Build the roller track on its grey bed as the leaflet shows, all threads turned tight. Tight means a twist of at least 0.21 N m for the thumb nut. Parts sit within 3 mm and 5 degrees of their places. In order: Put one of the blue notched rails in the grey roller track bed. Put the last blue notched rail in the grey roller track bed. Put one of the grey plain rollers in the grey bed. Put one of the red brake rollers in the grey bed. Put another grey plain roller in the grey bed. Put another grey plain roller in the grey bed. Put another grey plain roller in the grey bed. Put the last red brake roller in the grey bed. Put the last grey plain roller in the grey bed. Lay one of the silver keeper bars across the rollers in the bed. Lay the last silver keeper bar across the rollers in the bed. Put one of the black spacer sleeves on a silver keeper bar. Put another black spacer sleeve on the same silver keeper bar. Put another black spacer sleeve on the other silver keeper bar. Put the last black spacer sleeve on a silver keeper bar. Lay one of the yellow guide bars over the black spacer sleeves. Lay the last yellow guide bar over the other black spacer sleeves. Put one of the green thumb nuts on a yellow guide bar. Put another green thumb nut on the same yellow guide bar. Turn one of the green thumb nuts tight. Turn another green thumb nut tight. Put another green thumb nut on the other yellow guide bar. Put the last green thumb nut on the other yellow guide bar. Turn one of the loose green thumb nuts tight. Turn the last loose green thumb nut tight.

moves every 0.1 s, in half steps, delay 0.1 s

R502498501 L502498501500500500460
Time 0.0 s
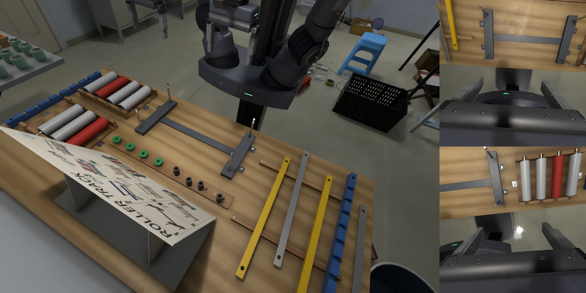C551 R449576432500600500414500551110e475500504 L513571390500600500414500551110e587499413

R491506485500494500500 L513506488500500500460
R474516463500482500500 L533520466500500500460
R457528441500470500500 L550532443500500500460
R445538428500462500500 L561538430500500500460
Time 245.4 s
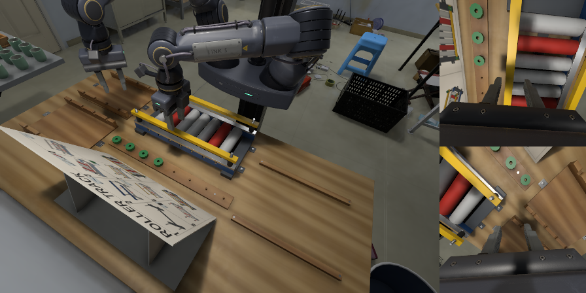C551 R425608390500600500409500459042e463513451 L473615362500600501548499588042e553544369

R525556413498446499500 L443544423
R529558415497446501500 L454564438
R531560415499446502500 L468574457
R533560425499452502500 L486566477
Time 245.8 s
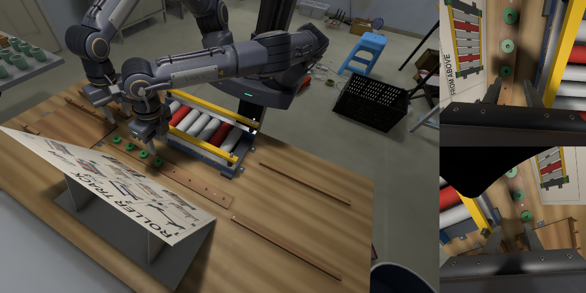C551 R430620370500600500433501426042e461526437 L462626347500600501548499588042e537559373

R530558443497464501500 L497546492
R523552466498478499500 L501522498
R509540489 L501506503
R503520499
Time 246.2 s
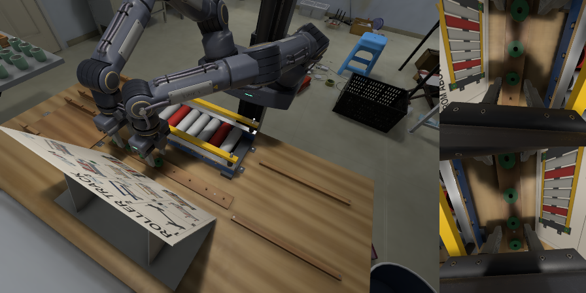C551 R435633360501600501451501413042e461539426 L461634345500600500548500588042e533566374

R501504503
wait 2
R502498501
hold
R502506501 L502506501
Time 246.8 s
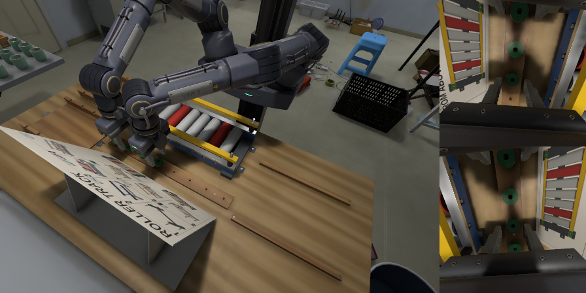C551 R435634360500600500451500413042e460540426 L461634345500600500548500588042e533566374

R502522501 L504522502499502502500
R502530501 L504530502
R502528501 L504528502
R501516503 L502518501
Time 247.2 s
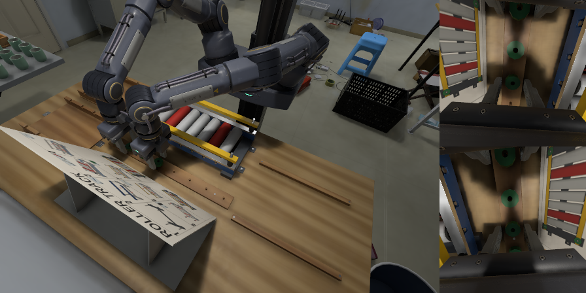C551 R435639360501600500451500413042e460542424 L461639345499600500549500587042e534567374

R501508503 L504508502
hold
R502498501
hold
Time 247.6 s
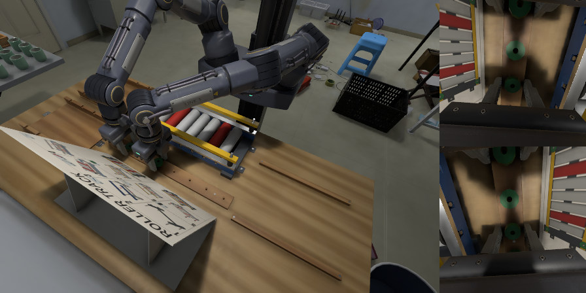C551 R435641360500600500451500413042e460544424 L461641345499600500549500587042e534569374

hold
R502498501499498502460 L502498501500500500460
R502498501499498502460 L502498501500500500460
R501498503500500500460 L501498503500500500460
R501498503
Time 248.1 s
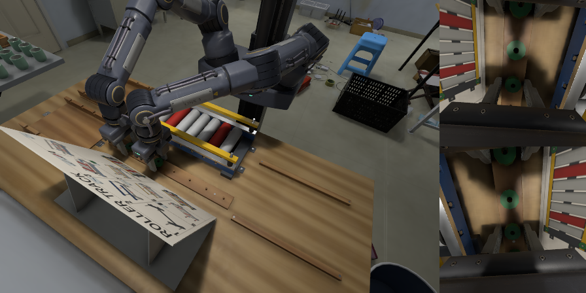C551 R435641360500600500452500412034e460544424 L461641345499600500549500587042e534569374

R502498501500500500471
L504498502500500500470
hold
hold
R501498503
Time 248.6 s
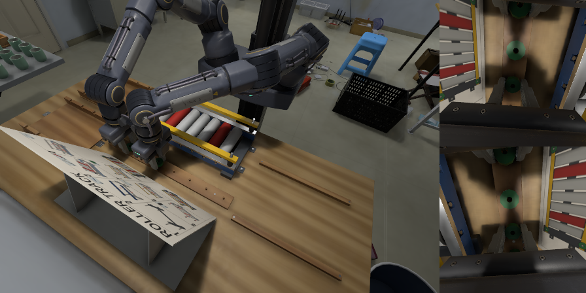C551 R435641360500600500452500412029e460544424 L461641345500600500549500587029e533569374

hold
L501498503
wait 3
R503474503500498500500 L506472500500496500500
R502450505500490500500 L511448500500488500500e510478496
R505440515500472500500 L523442501500468500500e525470487
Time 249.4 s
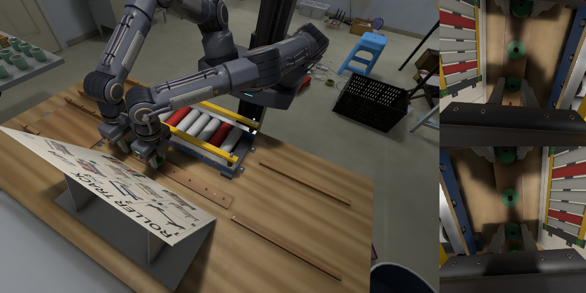C551 R435638360500600500453500412029e460542425 L461637345500600500547500589029e534568374

R505446526500454500500 L537454500500448500500
R505450530500442500500 L546458499500438500500
R506456533500440500500 L547464502500436500500
R505460530500442500500 L543468500500436500500
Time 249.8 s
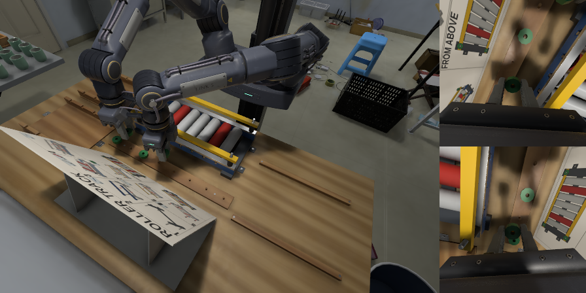C551 R436627365500600500487500401029e459534431 L469627345499600500510500599029e542559370

R505458530500440500500 L544468499500434500500
R507458531500440500500e496472531 L543470500502436501500
R508456534500438500500 L543470500502434501500
R508454534500440500500 L544470499500434500500e536472496
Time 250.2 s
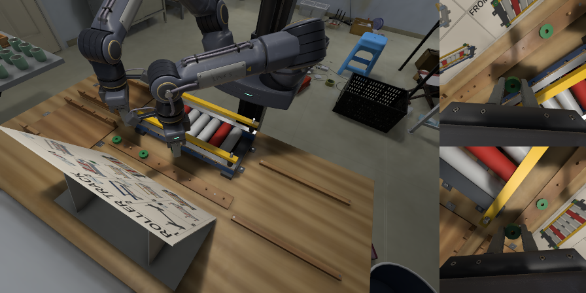C551 R437618371500600500531500405029e457527439 L478621344499600500463500593029e551550368

R508456534502440501500 L542470498501436498500e536474497
R510464534502440501500 L542472498501436498500e532472500
R511474537500442500500 L542474498500436500500
R510494534500452500500 L542476498500436500500
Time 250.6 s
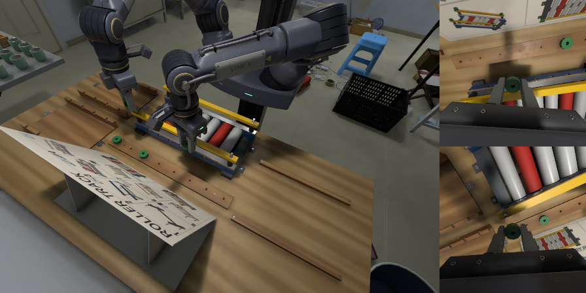C551 R438610378500600500570500428029e456520448 L487615344500600500424500564029e560542367

R506510526500464500500 L540478497500436500500
R502524516501480498500 L539482494500434500500
R502526505 L539486494500436500500
R504518502500498500500 L539488494500436500500e527480507
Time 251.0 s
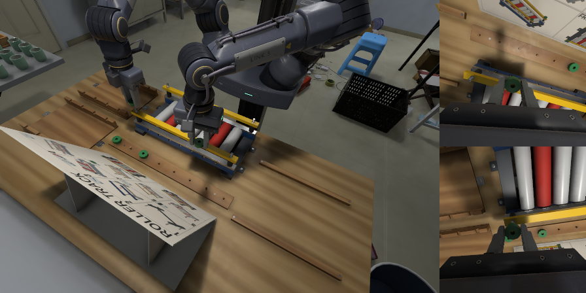C551 R439612383501600500584500445029e454519452 L495611343500600500402500522029e566535369

L541488495500436500500e528482505
R501498503 L541490495500434500500e527480509
L541492495500434500500e523478512
L542494498500436500500e523480512
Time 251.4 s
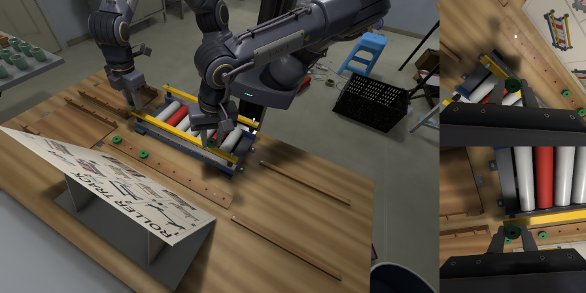C551 R439614383500600500584500446029e454519452 L504609341500600500404500473029e573530371

L545494497500436500500
L545494497500438500500
L543496496500438500500
L538504498500446500500
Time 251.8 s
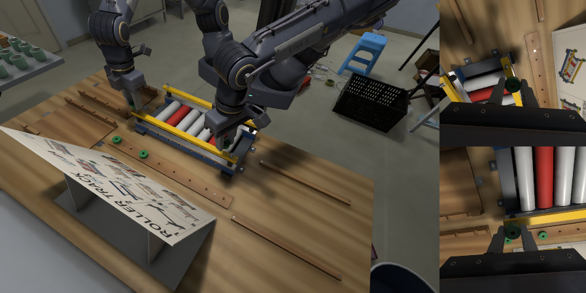C551 R439614383500600500584500446029e454520452 L513608340500600500427500432029e578525374

L530512500500456500500
L520522499500474500500
L508528501500492500500
L502520501
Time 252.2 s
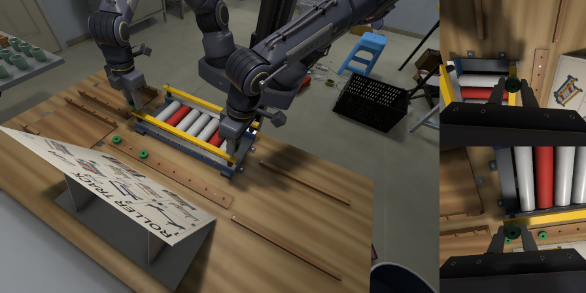C551 R439614383500600500584500446029e454520452 L518612339500600500448500415029e581522376

L501506503500500500500
hold
hold
hold
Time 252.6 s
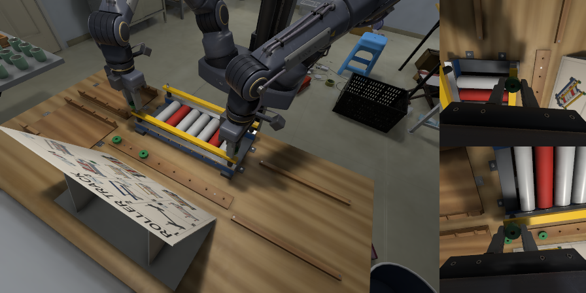C551 R439614383500600500584500446029e454520452 L518614339500600500448500415029e581523376

hold
L499500502
R501500503 L497500501
R501504503 L497502501
R501508503 L499506502
R502510501 L501510503e499510491
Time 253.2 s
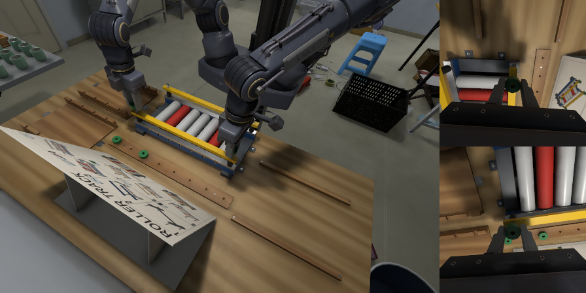C551 R439615383500600500584500446029e454520452 L518614339500600500448500415029e580523375

R502510501 L502510501
R502510501 L502510501
R499510502 L499512502
R501510503 L501510503
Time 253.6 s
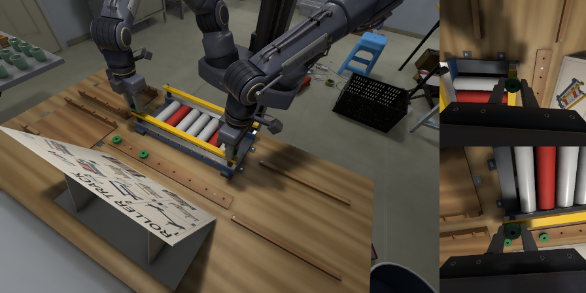C551 R439617383500600500584500446029e453521451 L518617339500600500448500415029e580525374

R501510503 L501510503
R501498503 L501498503
hold
hold
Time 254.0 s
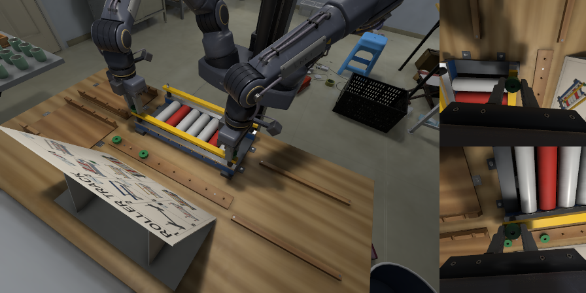C551 R439618383500600500584500446029e453521450 L518618339500600500448500415029e580525374

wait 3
R502498501500504500500 L499498502500502500500
R502500501500516500500 L500500500500514500500
R502502501500536500500 L500502500500534500500
R502502501500570500500 L499502502500568500500
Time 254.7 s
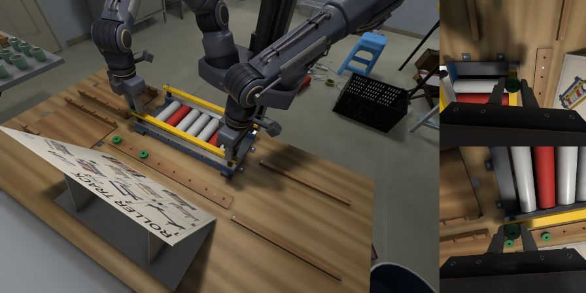C551 R439618383500600500579500439029e453521450 L518618339500600500441500419029e580525374

R502502501500602500500 L499502502500596500500
R501502503500618500500 L499502502500610500500e517524481
R501502503500622500500 L499502502500614500500
R501502503500620500500 L499502502500612500500
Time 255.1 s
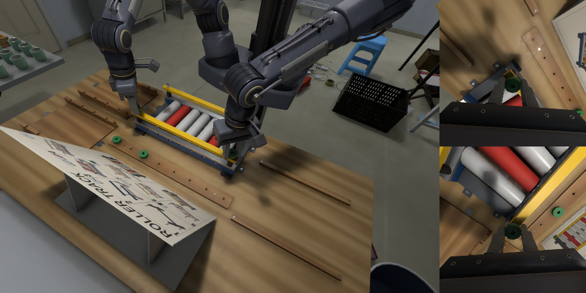C551 R439618383500600500517500401029e457519448 L518618339500600500403500476029e583528371

R501502503500622500500 L499502502500614500500e517526481
R501502503500622500500 L499502502500614500500
R501502503500622500500e535496478 L499502502500614500500
R501502503500620500500 L499502502500612500500
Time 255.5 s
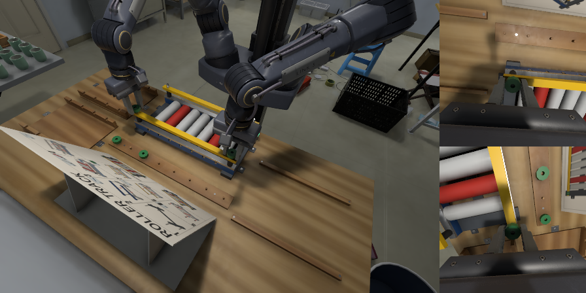C551 R439618383500600500433500425029e463517445 L518618339500600500417500555029e586533368

R501502503500622500500 L499502502500614500500
R501502503500620500500 L499502502500614500500e513528484
R501502503500620500500 L499502502500612500500
R501502503500622500500 L499502502500614500500
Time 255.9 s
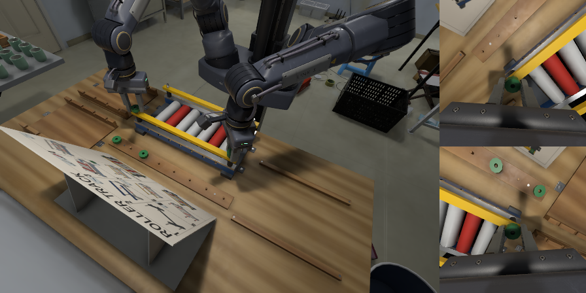C551 R439618383500600500400500506029e471517441 L518618339500600500486500599029e589537365

R501502503500622500500e539506473 L499502502500614500500e511528485
R501502503500622500500 L499502502500614500500
R501502503500620500500 L499502502500612500500
R501502503500622500500 L499502502500614500500e507528488
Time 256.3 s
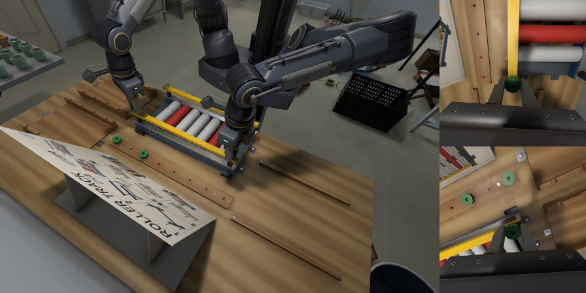C551 R439619383500600500442500581029e479517436 L518618339500600500563500578029e591542362

R501502503500622500500 L499502502500614500500
R501502503500622500500 L499502502500614500500
R501502503500622500500e542518472 L499502502500614500500e505528489
R502502501500622500500 L499502502500614500500
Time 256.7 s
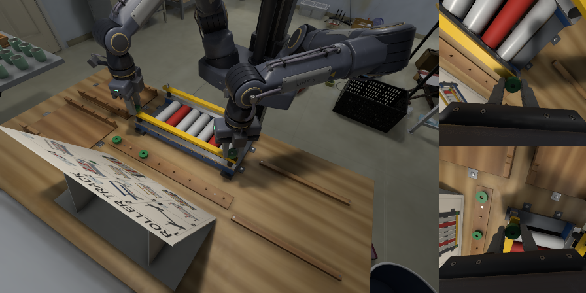C551 R439619383500600500528500596029e486519431 L518618339500600500600500505029e592546361

R502502501500622500500 L499502502500606500500
R502502501499620502500 L499502502500566500500
R502502501499612502500 L499502502500524500500
R502500501498570499500
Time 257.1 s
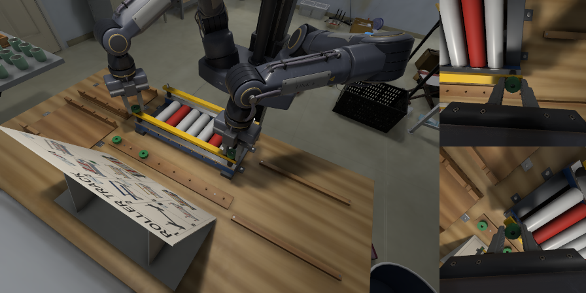C551 R439619383500600500592500538029e494523426 L518618339500600500585500448029e593550359

hold
R502500501499504502500
hold
hold
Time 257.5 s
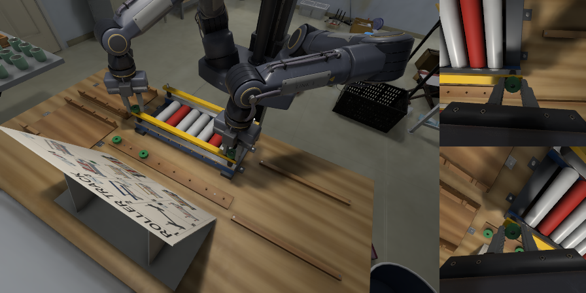C551 R439619383500600500598500518029e496525424 L518618339500600500585500447029e593550359

R501498503500500500500 L501498503
hold
hold
hold
R502500501500484500510 L499500502500486500510
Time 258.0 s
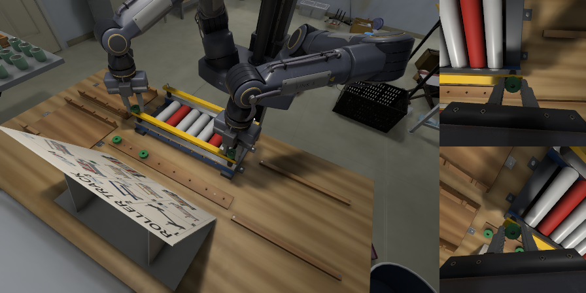C551 R439619383500600500598500518029e496525424 L518618339500600500585500447029e593550359

R502500501500462500509 L499502502500464500509
R502500501500428500500 L499502502500428500500
R499500502500396500500 L499502502500396500500e494488504
R499498502500382500500 L499498502500384500500
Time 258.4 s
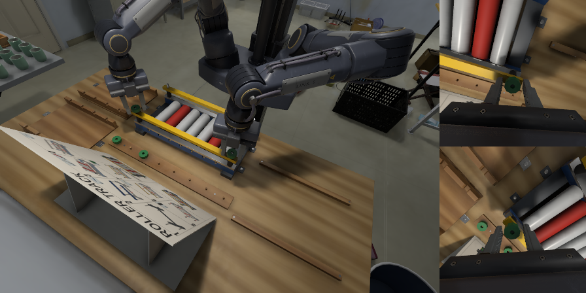C551 R440619383500600500584500554038e494523426 L518619339500600500599500483038e593548360

R501498503500380500500 L501498503500380500500
R501498503500380500500 L501498503500380500500e492480510
R498498504500380500500 L501498503500380500500
R499498502500380500500 L499498502500380500500
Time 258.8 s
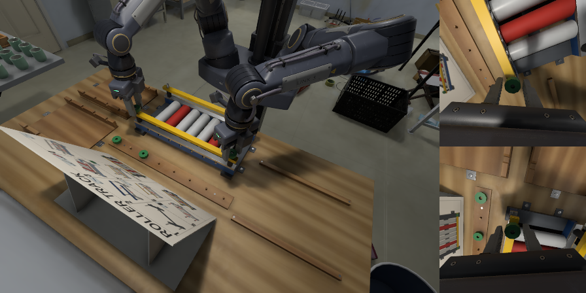C551 R440619383500600500510500600038e486519431 L518619339499600500575500566038e592544362

R499498502500382500500e467492517 L499496502500380500500e488480508
R501498503500380500500 L499498502500380500500
R501498503500380500500 L502500501500380500500
R499498502500380500500 L501498503500380500500e487480512
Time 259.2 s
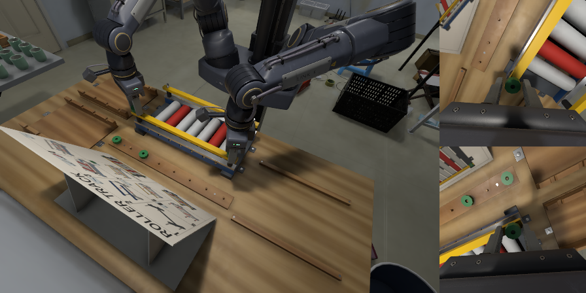C551 R440619383500600500429500570038e479517436 L518619339499600500496500600038e589538364

R499498502500380500500 L501496503500378500500
R501498503500382500500 L502498501500380500500
R501498503500380500500 L500498500500378500500e484480513
R501498503500382500500 L501498503500382500500
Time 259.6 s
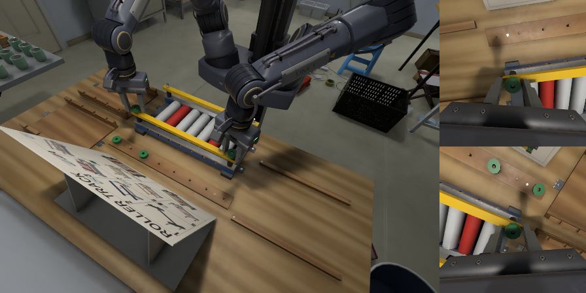C551 R439618383500600500401500488038e470516441 L518619339500600499419500559038e586533368

R500498500500380500500 L501498503500380500500
R501498503500378500500e474508511 L501498503500378500500e481484514
R501498503500380500500 L500496500500380500500
R501498503500378500500 L502498501500378500500
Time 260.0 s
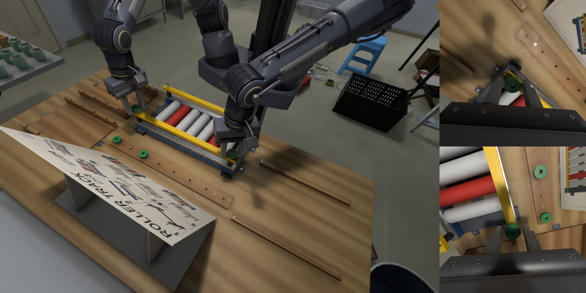C551 R439618383500600500448500415038e464517445 L518618339500600499404500473038e583528371

R499498502500382500500 L501498503500382500500
R501498503500380500500 L501498503500380500500e482486512
R502498501500382500500 L499498502500382500500
R502500501500380500500 L501498503500380500500
